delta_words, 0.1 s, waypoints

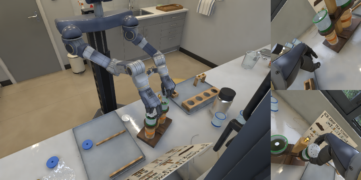R 77 570 508, -1 100 1, 63 1 -78, 52, tips 15 11 124, 24 78 125, 7 78 125, -10 43 56, -22 42 51. L 196 680 753, 0 100 0, -52 0 86, 7, tips 15 -31 124, 15 -63 125, 7 -43 74, -10 -40 66, -21 -39 60. Base. Camera 800, -1 64 77, 100 1 0

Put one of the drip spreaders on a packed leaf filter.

R down 16 near 1 cw 1 close 15t502519498i499491499m500490498r500500500l501499501 L right 0 tipaway 0 open 1t500500501i501500500m500500500r500500500l500500500 B500500500
